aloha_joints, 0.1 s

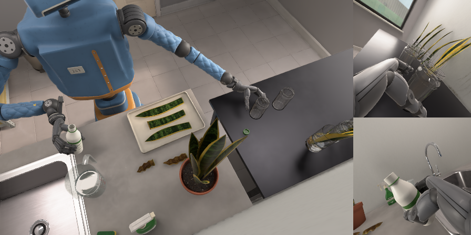R joints 42 51 -80 136 -40 -67 150, 456 -100 270, 62 71 -33, 78 -53 33, 37, tips 16 17 123, 26 69 125, 6 73 125, -15 76 121. L joints -4 42 27 52 32 3 88, 397 808 75, 93 9 -35, 9 -100 -2, 96, tips 17 13 122, 29 -104 124, 6 -107 125, -18 -107 121. Torso joints 395. Camera 893 224 1134, -45 11 -89, 27 96 -1
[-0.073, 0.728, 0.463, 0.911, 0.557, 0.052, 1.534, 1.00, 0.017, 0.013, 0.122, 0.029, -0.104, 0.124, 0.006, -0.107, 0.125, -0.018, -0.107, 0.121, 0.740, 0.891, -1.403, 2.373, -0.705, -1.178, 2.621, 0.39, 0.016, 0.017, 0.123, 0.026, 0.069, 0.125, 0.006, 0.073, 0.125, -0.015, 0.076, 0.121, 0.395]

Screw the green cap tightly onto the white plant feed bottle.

[-0.223, 0.714, 0.546, 1.044, 0.541, 0.039, 1.505, 1.00, 0.017, 0.014, 0.122, 0.029, -0.106, 0.124, 0.006, -0.107, 0.125, -0.018, -0.106, 0.121, 0.741, 0.892, -1.403, 2.374, -0.703, -1.178, 2.619, 0.23, 0.019, 0.048, 0.115, 0.025, 0.051, 0.120, 0.006, 0.062, 0.122, -0.015, 0.073, 0.120, 0.395]
